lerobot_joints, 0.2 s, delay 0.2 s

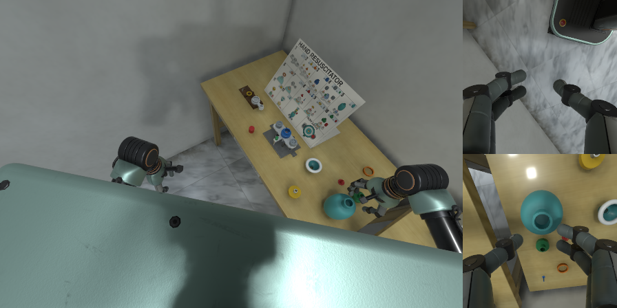R joints -18 42 113 40 -90 -19, 330 -386 923, 1 1 -100, 83 56 1, 43, tips 0 -31 145, 12 30 146, -12 29 146. L joints -27 15 128 13 -100 19, 267 276 919, 1 0 -100, -99 -17 -1, 34, tips 0 26 145, 12 -25 147, -12 -25 146. Torso joints 866. Base. Camera 101 12 1606, 41 8 -91, 20 -98 0
{"right_j1.pos": -18.1, "right_j2.pos": 42.1, "right_j3.pos": 113.5, "right_j4.pos": 40.0, "right_j5.pos": -89.7, "right_j6.pos": -18.6, "right_grip.pos": 34, "right_thumb_x.pos": 0.0, "right_thumb_y.pos": -30.6, "right_thumb_z.pos": 145.0, "right_index_x.pos": 11.5, "right_index_y.pos": 29.7, "right_index_z.pos": 146.3, "right_middle_x.pos": -11.5, "right_middle_y.pos": 29.2, "right_middle_z.pos": 146.1, "left_j1.pos": -26.7, "left_j2.pos": 14.8, "left_j3.pos": 128.0, "left_j4.pos": 13.2, "left_j5.pos": -100.0, "left_j6.pos": 19.0, "left_grip.pos": 27, "left_thumb_x.pos": 0.0, "left_thumb_y.pos": 26.2, "left_thumb_z.pos": 145.2, "left_index_x.pos": 11.5, "left_index_y.pos": -25.3, "left_index_z.pos": 147.0, "left_middle_x.pos": -11.5, "left_middle_y.pos": -25.3, "left_middle_z.pos": 146.5, "t1.pos": 866.1, "forward.pos": 0.0, "left.pos": 0.0, "turn_left.pos": 0.0}

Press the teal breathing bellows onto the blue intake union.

{"right_j1.pos": -18.4, "right_j2.pos": 42.5, "right_j3.pos": 113.8, "right_j4.pos": 40.1, "right_j5.pos": -89.5, "right_j6.pos": -18.3, "right_grip.pos": 34, "right_thumb_x.pos": 0.0, "right_thumb_y.pos": -30.5, "right_thumb_z.pos": 145.0, "right_index_x.pos": 11.5, "right_index_y.pos": 29.8, "right_index_z.pos": 146.2, "right_middle_x.pos": -11.5, "right_middle_y.pos": 29.4, "right_middle_z.pos": 146.0, "left_j1.pos": -27.1, "left_j2.pos": 15.0, "left_j3.pos": 128.3, "left_j4.pos": 13.4, "left_j5.pos": -99.8, "left_j6.pos": 19.3, "left_grip.pos": 27, "left_thumb_x.pos": 0.0, "left_thumb_y.pos": 26.4, "left_thumb_z.pos": 145.9, "left_index_x.pos": 11.5, "left_index_y.pos": -25.4, "left_index_z.pos": 146.9, "left_middle_x.pos": -11.5, "left_middle_y.pos": -25.4, "left_middle_z.pos": 146.4, "t1.pos": 866.1, "forward.pos": -2.4, "left.pos": 0.3, "turn_left.pos": -0.3}
